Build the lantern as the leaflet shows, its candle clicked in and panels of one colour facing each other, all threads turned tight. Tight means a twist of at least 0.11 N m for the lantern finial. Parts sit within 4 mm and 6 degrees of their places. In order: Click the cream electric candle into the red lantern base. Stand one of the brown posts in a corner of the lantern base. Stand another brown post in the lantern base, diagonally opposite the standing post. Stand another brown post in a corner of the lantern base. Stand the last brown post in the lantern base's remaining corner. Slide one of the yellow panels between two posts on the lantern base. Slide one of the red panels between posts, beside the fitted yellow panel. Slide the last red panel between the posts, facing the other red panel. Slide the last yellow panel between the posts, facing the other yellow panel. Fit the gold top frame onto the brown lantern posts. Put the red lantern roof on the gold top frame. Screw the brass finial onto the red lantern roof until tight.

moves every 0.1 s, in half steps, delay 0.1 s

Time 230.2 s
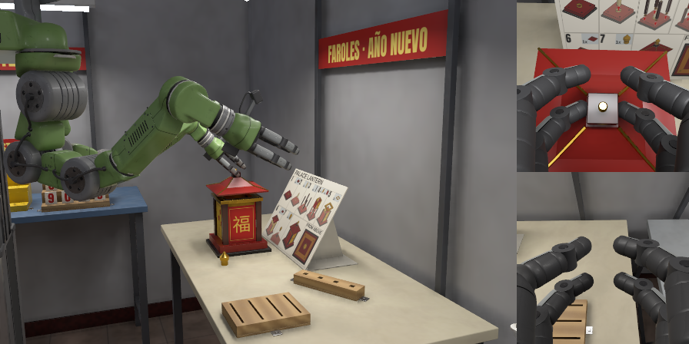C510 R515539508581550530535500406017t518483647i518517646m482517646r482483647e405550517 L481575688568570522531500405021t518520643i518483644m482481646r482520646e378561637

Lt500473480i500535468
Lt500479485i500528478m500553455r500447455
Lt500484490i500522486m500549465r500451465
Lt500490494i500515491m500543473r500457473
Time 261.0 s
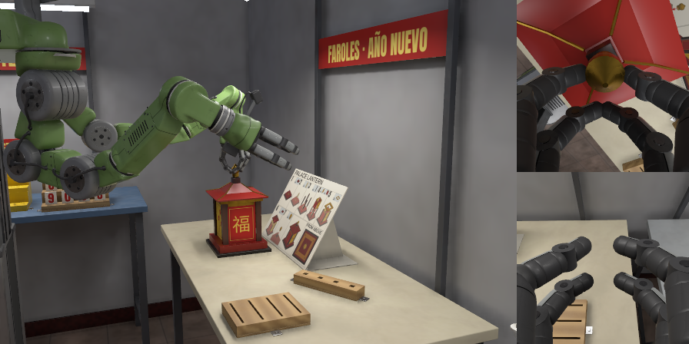C510 R515539508581550530535500406017t518483647i518517646m482517646r482483647e405549517 L477574682500600500598500480026t518522646i518480646m482495645r482505645e412539650

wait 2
Lt500486495i500518494m500517491r500483491
Lt500495498i500506498m500506497r500494497
Lt500501500i500499500m500499500r500501500
Lt500501500i500499500m500499500r500501500
Lt500502500i500499500m500498500r500501500
Lt500502500i500498500m500498500r500502500
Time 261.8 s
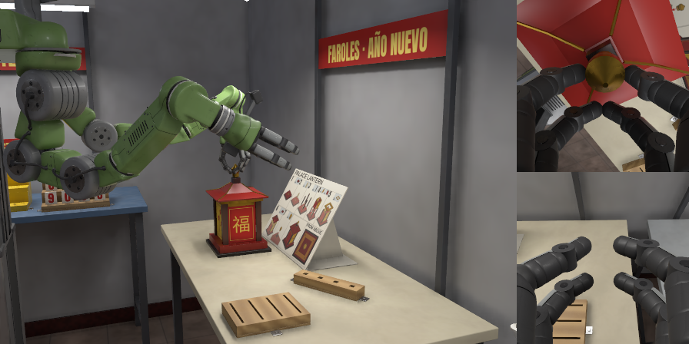C510 R515539508581550530535500406017t518483647i518517646m482517646r482483647e405549517 L477574682500600501598500480030t518524646i518478646m482493645r482507646e412540650

Lt500506500i500494500m500493500r500507500
Lt500509500i500491500m500484500r500516500
Lt500506501i500494501m500482501r500519501
Lt500502501i500498500m500486501
L498498501500492500500t500498501m500492501
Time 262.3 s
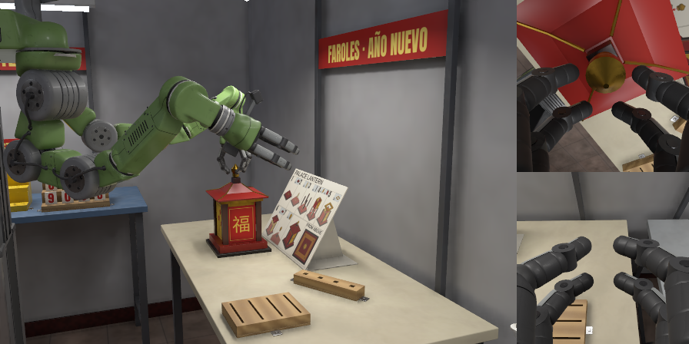C510 R515539508581550530535500406017t518483647i518517646m482517646r482483647e405549517 L477574682500600501598500480045t518533646i518471646m482480646r482520646e412540650

L504500500500456500500t500496500i500501500r500504500
L511500499500416500500
L514496502500394500500
L513496505500390500500
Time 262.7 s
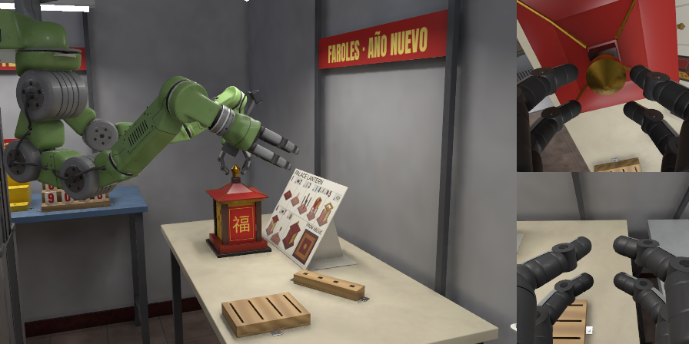C510 R515539508581550530535500406017t518483647i518517646m482517646r482483647e405549517 L479574682500600501599500511042t518529647i518471647m482472647r482528647e413538650

L511498508499390498500
L508498512501392497500
L504498514502392499500
L504496514500390500500
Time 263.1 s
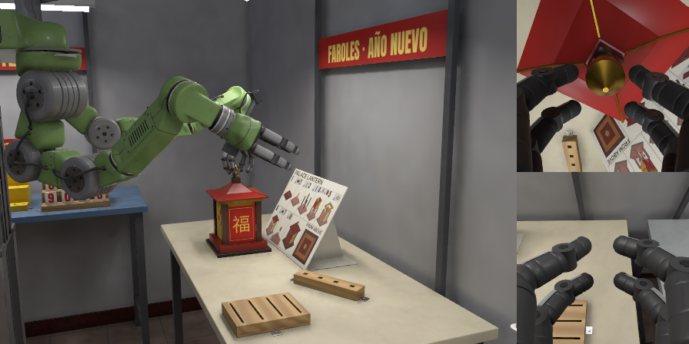C510 R515539508581550530535500406017t518483647i518517646m482517646r482483647e405549517 L482574684500600500560500580041t518529647i518472647m482472647r482529646e415532651

L500498515500390500500
L497498517500390500500
L492498517500392500500
L492496515501392497500e497486508
